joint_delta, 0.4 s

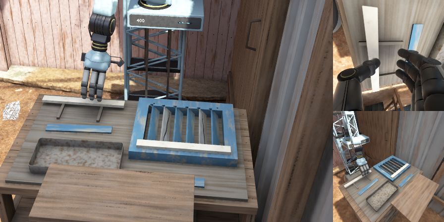R joints 18 30 -2 128 -7 5 -12, 602 -208 846, 26 -13 -96, 96 -1 26, 41, tips 0 -33 176, 30 31 178, 0 31 178, -30 31 178. Torso joints 474. Camera 2098 98 1866, -81 -1 -59, -4 100 4

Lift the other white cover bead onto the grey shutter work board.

R334491378554541354534499t500500500i500500500m500500500r500500500
